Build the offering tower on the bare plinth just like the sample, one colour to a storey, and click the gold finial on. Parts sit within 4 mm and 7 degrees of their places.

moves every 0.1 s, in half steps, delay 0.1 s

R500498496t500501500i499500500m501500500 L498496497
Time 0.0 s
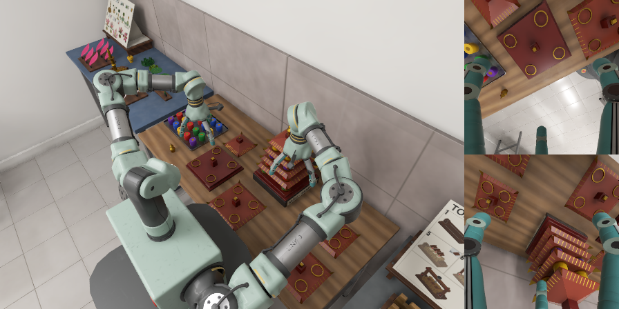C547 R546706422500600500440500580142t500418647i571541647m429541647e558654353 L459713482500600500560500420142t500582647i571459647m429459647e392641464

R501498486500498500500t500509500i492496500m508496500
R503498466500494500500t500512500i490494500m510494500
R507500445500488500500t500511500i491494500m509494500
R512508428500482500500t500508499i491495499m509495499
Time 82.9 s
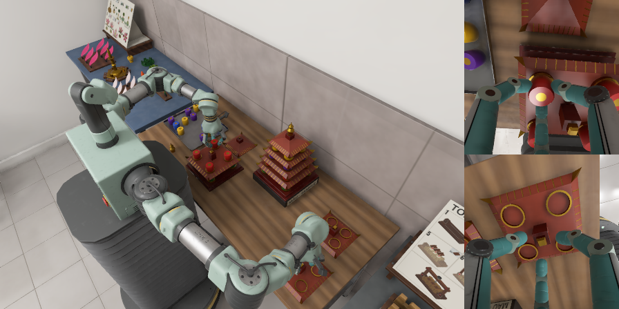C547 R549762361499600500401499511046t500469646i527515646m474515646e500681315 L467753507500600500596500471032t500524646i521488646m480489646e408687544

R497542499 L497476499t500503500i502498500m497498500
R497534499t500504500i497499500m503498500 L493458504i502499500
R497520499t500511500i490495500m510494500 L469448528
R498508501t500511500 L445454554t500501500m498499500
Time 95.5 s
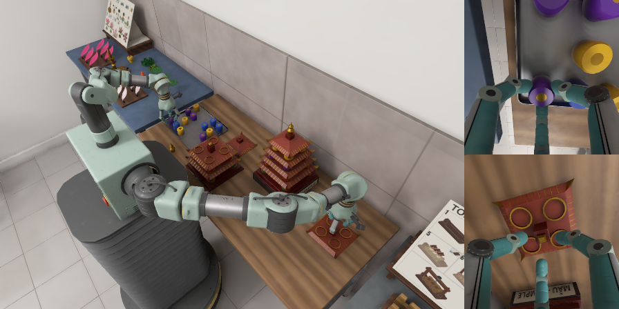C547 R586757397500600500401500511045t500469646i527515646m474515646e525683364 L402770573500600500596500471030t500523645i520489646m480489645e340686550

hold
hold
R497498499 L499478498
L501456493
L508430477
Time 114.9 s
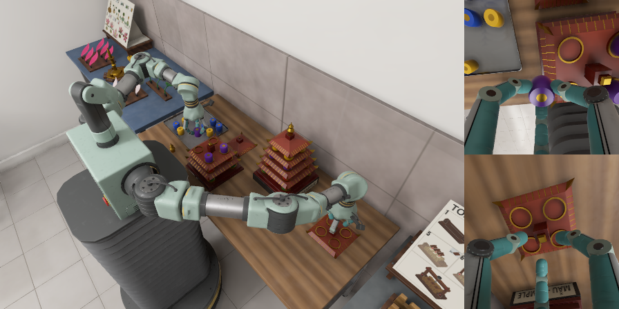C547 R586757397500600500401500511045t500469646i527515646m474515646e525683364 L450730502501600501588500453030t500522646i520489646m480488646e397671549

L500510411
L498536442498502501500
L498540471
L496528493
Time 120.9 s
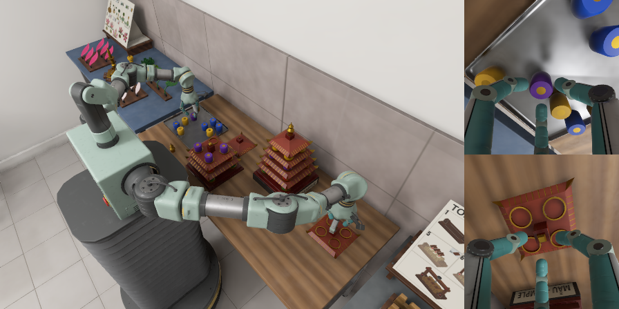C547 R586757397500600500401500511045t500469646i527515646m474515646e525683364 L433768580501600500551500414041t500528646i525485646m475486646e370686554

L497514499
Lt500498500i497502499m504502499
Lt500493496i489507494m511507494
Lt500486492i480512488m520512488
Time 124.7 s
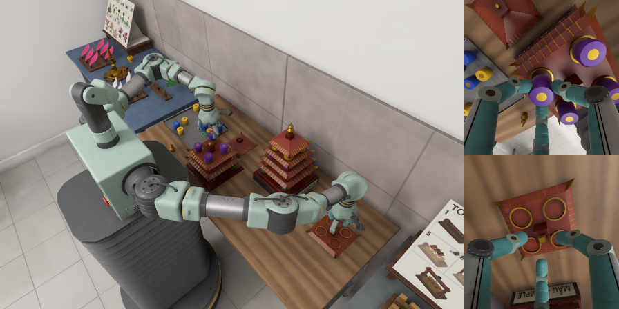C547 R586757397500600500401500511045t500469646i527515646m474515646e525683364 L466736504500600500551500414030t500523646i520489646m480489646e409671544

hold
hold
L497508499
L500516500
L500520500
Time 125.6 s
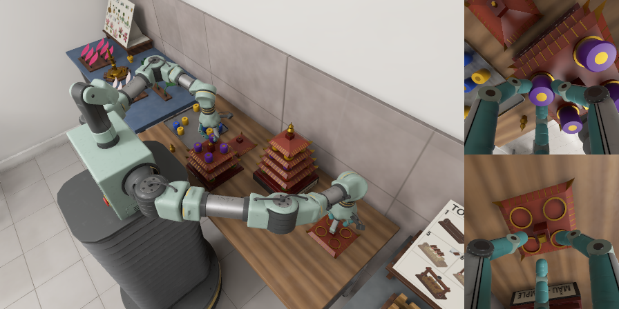C547 R586757397500600500401500511045t500469646i527515646m474515646e525683364 L467741504500600500551500414030t500523646i520489646m480489646e409674544

L496502500
L496500500
Li479513488
hold
R496498500 Lt500487495i484510492m516510492
R494510501 Lt500496499i494503498m506504498
R494526501 L496498500t500501500i500499500m499500500
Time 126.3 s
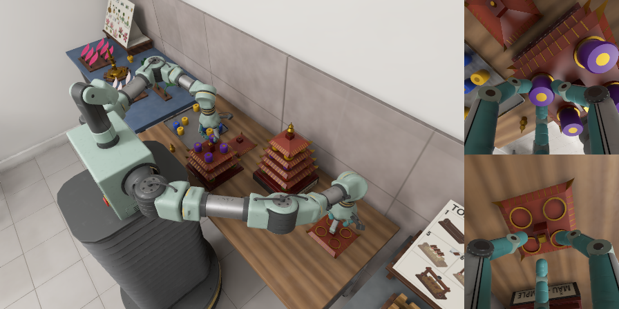C547 R586757396500600500401500511045t500469646i527515646m474515646e525683364 L467741504501600500551500414030t500523646i520488646m480489646e409674544

R494542501 Lt500502500i502499500m498499500
R496548500 L497494499t500503500i502499500m498499500
R496544500 L497478499
R496534500t500504500i497498500m503498500 L495460503m499499500
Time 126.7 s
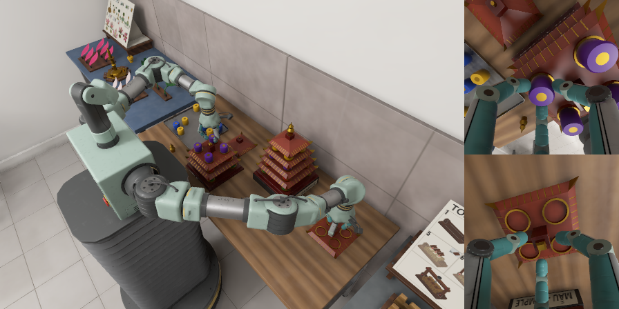C547 R586765397500600500401500511045t500469646i527515646m474515646e525688366 L466741504500600500551500414035t500526646i522487646m478488646e409673544

R495520498t500512500i490494500m510494500 L478444518
R496508497i490494500 L457446539i501499500m498499500
R496500500t500512500i489494500m510494500 L433472561t500501500i502499500m498499500
Rt500501499i499500499m501499499 L421508576t500502500
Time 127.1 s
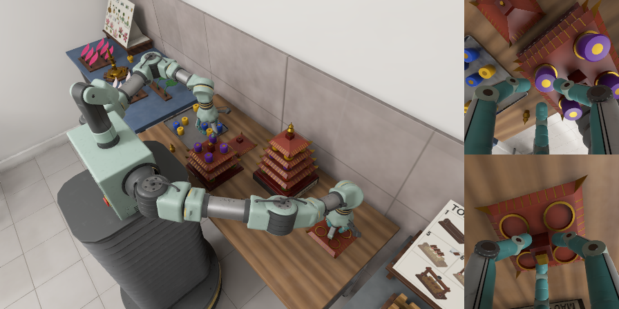C547 R586769396500600501401500511028t500478647i519511647m480512647e525690367 L462732508501600500551500414038t500527646i523487646m477487646e401668547

Rt500506496i493496495m508495495 L415536582
Rt500511493i486492490m515491490 L416548584m499499500
Rt500514493i483490490m518489490 L416552581
Rm516490491 L415552579
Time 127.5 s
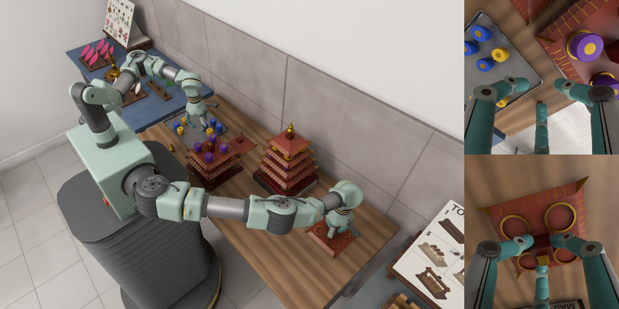C547 R586770397500600500401500511026t500479646i518510645m482511646e525690367 L448738522501600500551500414041t500529646i524486646m475486646e382672553

Ri485491492 L415552579
L415552582
L416552581
L418552580
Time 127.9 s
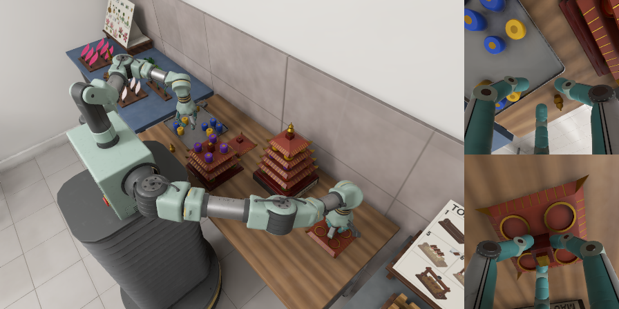C547 R586769397500600500401500511026t500479646i518510645m482511646e525690367 L433748536500600500551500414041t500529646i525486646m475485646e364677555

L423554573
L432552564
L449546545
L469536530
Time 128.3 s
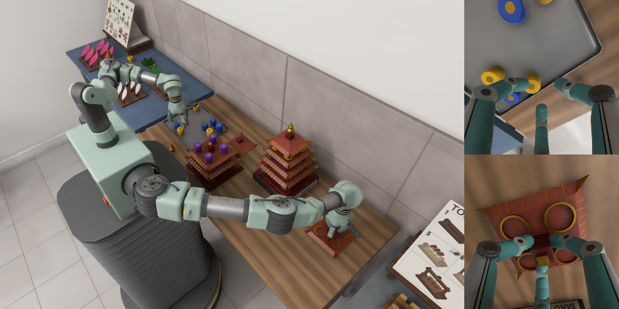C547 R586769397500600500401500511026t500479646i518510645m482511646e525690367 L419759550500600500551500414041t500529646i525486646m475485646e351681553

hold
Rm515489491 L494508506
hold
hold
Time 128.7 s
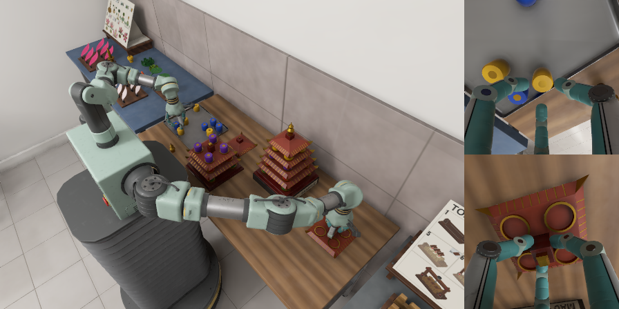C547 R586769397500600500401500511026t500479646i518510645m482511645e525690367 L418762552500600500551500414041t500529646i525486646m475485646e350682553

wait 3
L499496498
R495494498 L501496497
hold
hold
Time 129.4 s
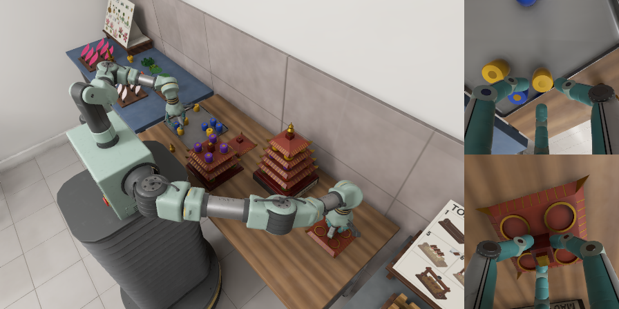C547 R586769397500600500401500511026t500479646i518510645m482511645e525690366 L418761552500600500551500414041t500529646i525486646m475485646e350682553

R497496499
Rm514488492
hold
R496484500
R496464500
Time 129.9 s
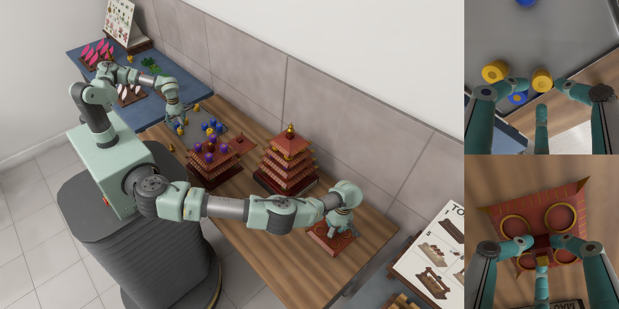C547 R586769397500600500401500511026t500479646i517510645m481510646e525690366 L418761552500600500551500414041t500529646i525486646m475485646e350682553

R493432499
R485402501i487490493m515489491
R466384505
R443382508
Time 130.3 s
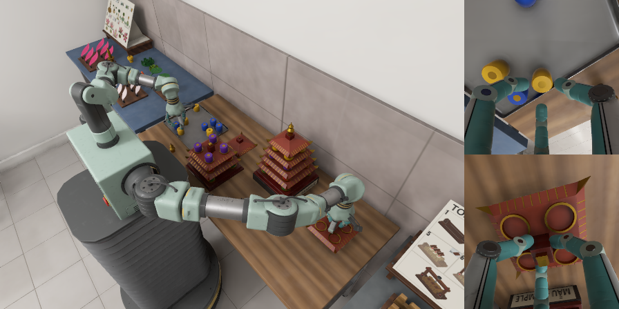C547 R584755397500600500401500511026t500479646i518510645m482510645e524681360 L418761552500600500551500414041t500529646i525486646m475485646e350682553

R416400513
R392424519
R376448523e476468438
R368462525e480480450
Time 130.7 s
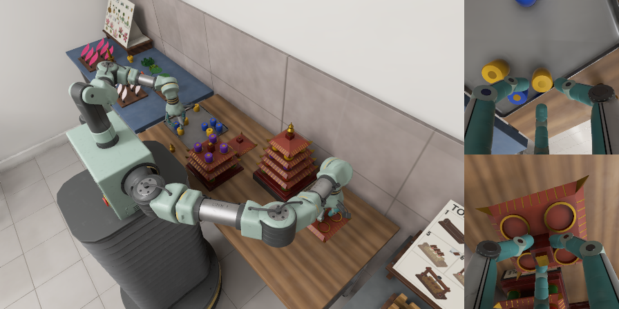C547 R567740400501600500401501511026t500479646i518510645m482510645e520673347 L418761552500600500551500414041t500529646i525486646m475485646e350682553

R365472527
R365474527499500503500
R366476529
R367474531
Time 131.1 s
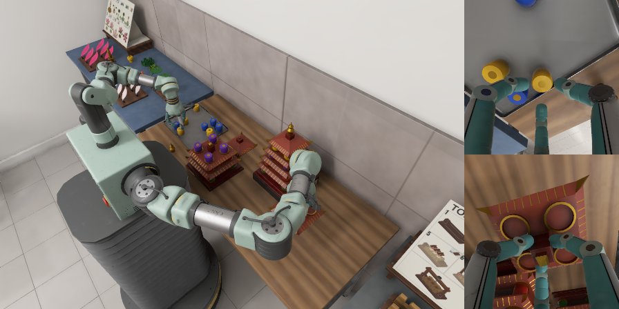C547 R544736405501600500401501511026t500479646i518510645m482510645e517671339 L418761552500600500551500414041t500529646i525486646m475485646e350682553

R369474539
R371472547
R374474556
R377472563e526480565
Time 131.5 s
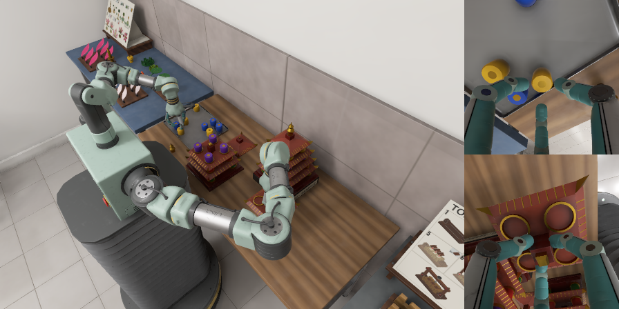C547 R521731413501600500401501511026t500479646i518510645m482510645e518670342 L418761552500600500551500414041t500529646i525486646m475485646e350682553

R384474571e529476589
R390472579
R398472589
R403472595t500514493m514488491
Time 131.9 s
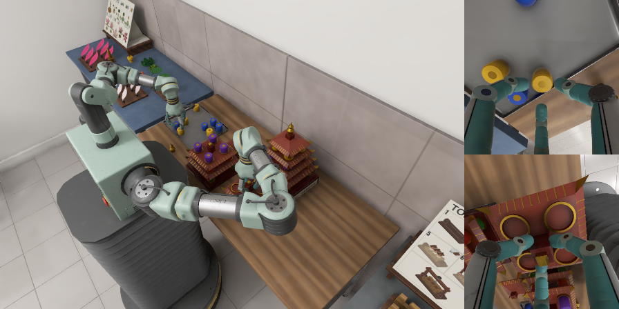C547 R502727426501600500401501511026t500479646i518509645m482510645e523666360 L418761552500600500551500414041t500529646i525486646m475485646e350682553

R412472602
R419474607
R425474610
R430474615
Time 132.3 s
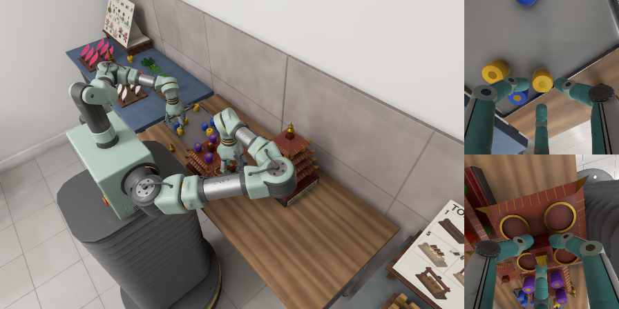C547 R487722445500600500401500511026t500478646i518509645m482510645e524663386 L418762552500600500551500414041t500529646i525486646m475485646e350682553

R435474616
R438474617
R441476618
R439478619
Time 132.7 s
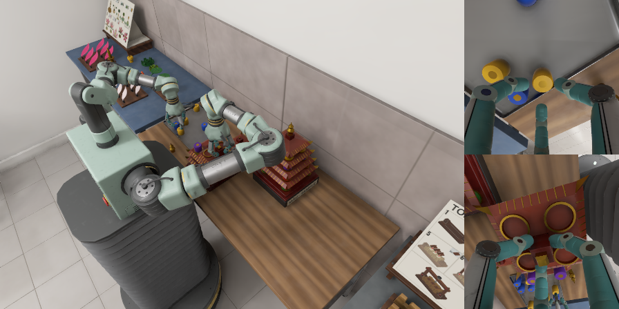C547 R475718467500600499401500511026t500478646i518509645m482510645e518660411 L418762552500600500551500414041t500529646i525486646m475485646e350682553

R441490613
R445508604
R458526579
R474536548
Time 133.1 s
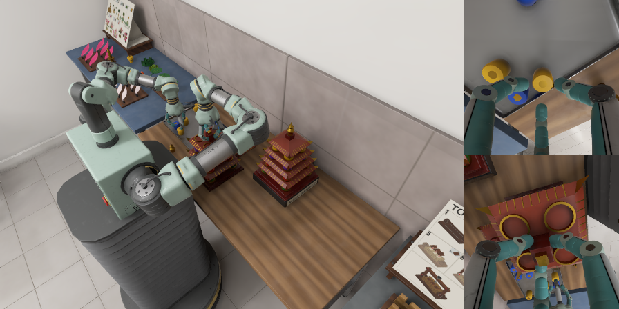C547 R465719486500600499401500511026t500478646i518509645m482510645e508660430 L418762552500600500551500414041t500529646i525486646m475485646e350682553

R488532520
R497518504
hold
hold
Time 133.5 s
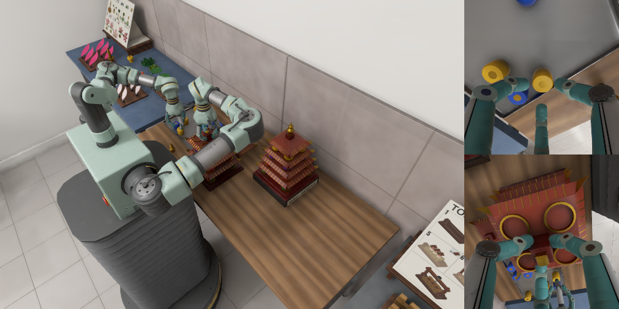C547 R464724489500600500401500511026t500478646i518509645m482510645e507663433 L418761552500600500551500414041t500529646i525486646m475485646e350682553

hold
hold
hold
R502498495t500515493i487491493m513488492
hold
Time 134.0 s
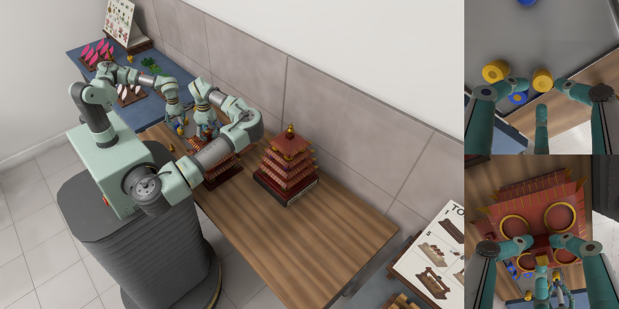C547 R464724489500600500401500511026t500478646i518509645m482510645e507663433 L418762552500600500551500414041t500529646i525486646m475485646e350682553

R502498495
hold
hold
R503506496501500497500
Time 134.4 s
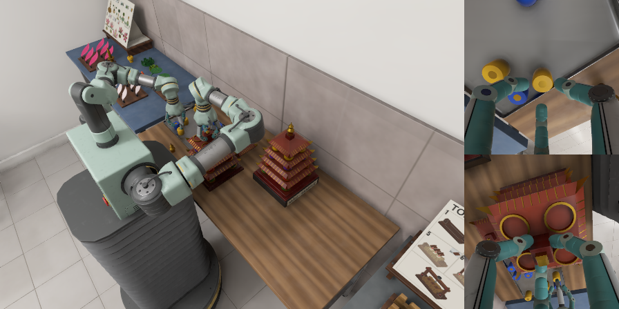C547 R465724489500600500401500511026t500478646i518509645m482510645e507663433 L418762552500600500551500414041t500529646i525486646m475485646e350682553

R505514497
R505518497501498497500
R503516496
R500514496
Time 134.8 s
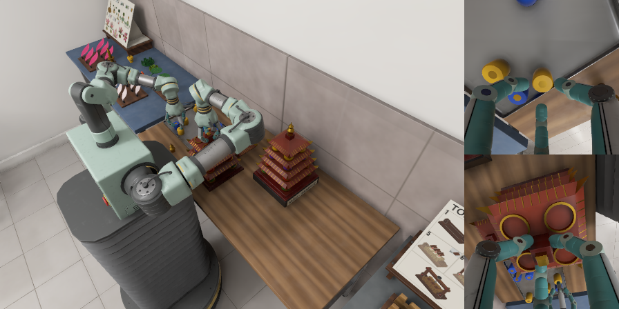C547 R465727489501600500401501510026t500478646i518509645m482510645e507665433 L418762552500600500551500414041t500529646i525486646m475485646e350682553

R500512496i488490494
R500512496
R501510497
R499506498
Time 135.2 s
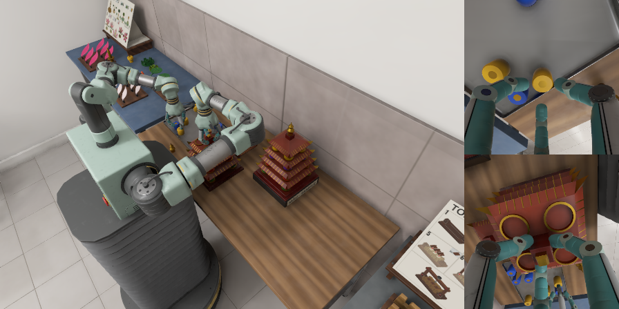C547 R466730489501600500401501510026t500478646i518509646m482510645e507667433 L418762552500600500551500414041t500529646i525486646m475485646e350682553

hold
hold
Rt500508497i494495497m507494497 L500516496
Rt500501500i499500500m501500500 L499532494
